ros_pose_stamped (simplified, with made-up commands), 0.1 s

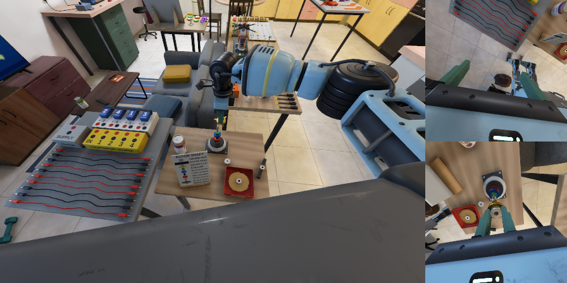R 582 -116 222, -1 0 -100, 96 -28 -1, 23. L 309 430 510, 0 0 -100, 0 -100 0, 110. Base. Head -9 55. Camera 171 -12 652, 56 -9 -82, -16 -99 0
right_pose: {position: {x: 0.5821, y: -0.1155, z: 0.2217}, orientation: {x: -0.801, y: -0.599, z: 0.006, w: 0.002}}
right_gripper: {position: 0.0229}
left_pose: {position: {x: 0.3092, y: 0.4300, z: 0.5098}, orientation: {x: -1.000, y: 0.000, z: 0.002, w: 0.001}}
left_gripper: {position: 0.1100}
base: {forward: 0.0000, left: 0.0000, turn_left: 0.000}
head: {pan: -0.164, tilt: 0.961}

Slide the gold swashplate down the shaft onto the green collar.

right_pose: {position: {x: 0.5813, y: -0.1022, z: 0.2097}, orientation: {x: -0.800, y: -0.599, z: 0.005, w: 0.003}}
right_gripper: {position: 0.0106}
left_pose: {position: {x: 0.3089, y: 0.4298, z: 0.5099}, orientation: {x: -1.000, y: 0.000, z: 0.002, w: 0.001}}
base: {forward: 0.0000, left: -0.0002, turn_left: 0.000}
